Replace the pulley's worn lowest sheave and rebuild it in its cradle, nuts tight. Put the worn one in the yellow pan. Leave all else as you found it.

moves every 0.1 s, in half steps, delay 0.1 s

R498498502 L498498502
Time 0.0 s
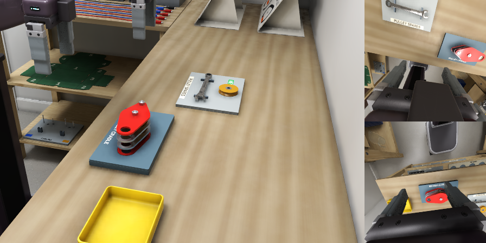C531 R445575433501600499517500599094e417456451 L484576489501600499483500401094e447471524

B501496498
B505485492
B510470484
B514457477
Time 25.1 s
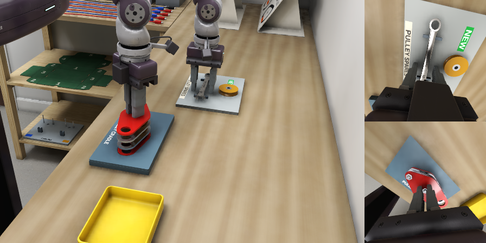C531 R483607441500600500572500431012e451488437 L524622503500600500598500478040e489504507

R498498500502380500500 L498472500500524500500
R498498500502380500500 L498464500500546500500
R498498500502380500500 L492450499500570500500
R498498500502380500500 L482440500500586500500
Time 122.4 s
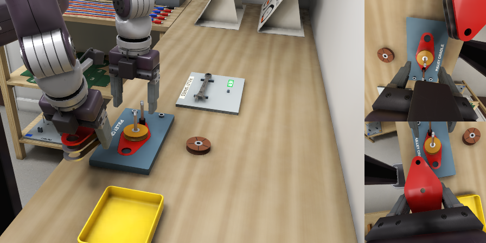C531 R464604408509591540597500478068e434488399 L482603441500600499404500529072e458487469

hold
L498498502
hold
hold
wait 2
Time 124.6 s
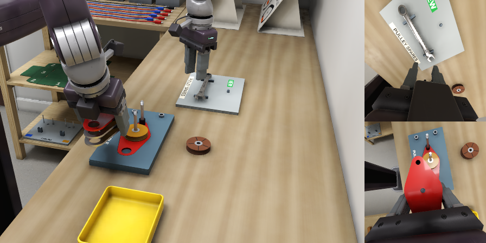C531 R471604420508592539597501478068e438488407 L519607495499600499568500426038e480491502

R508496515 L525522539502412498500
R506496515 L515514526502432498500
R506496515 L506506513502462498500
R506496515
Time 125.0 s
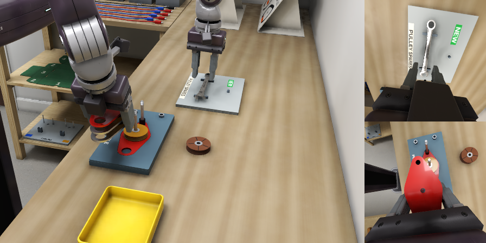C531 R473604424508592539598501478068e440488410 L524612502500600500597500477038e485497508

R506498517
R506498517 L498498500500500500500
R508496515
R508494515
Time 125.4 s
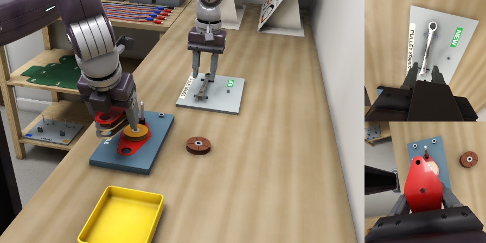C531 R475604428508591539597501478068e441489412 L524612503500600500598500479038e485497508

R508496517
R508496517500500500500
R506496515
R506496515
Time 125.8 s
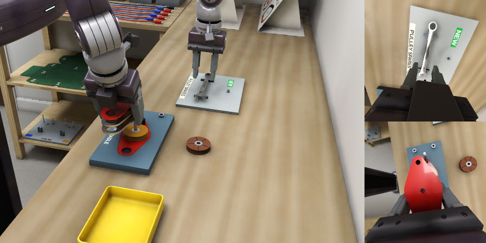C531 R477604431508592539598501478068e442489415 L524612503500600500598500479038e485497508

R508496515
R508496515
R506496515
R506496517
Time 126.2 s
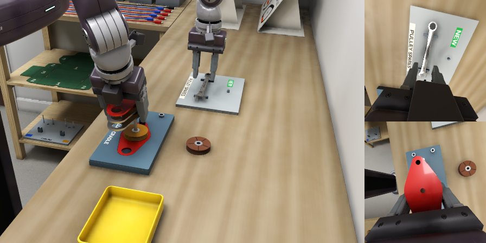C531 R479604435508592539598501478068e443489417 L524612503500600500598500478038e485497508

R508496517
R508496515
R508498515
R506498515
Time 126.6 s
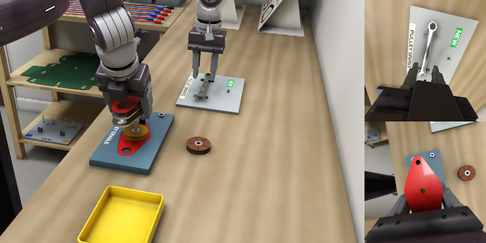C531 R481604438508592539598501478068e444490419 L524612503500600500598500478038e485497508

R503504510
R500508504
R498506502
hold
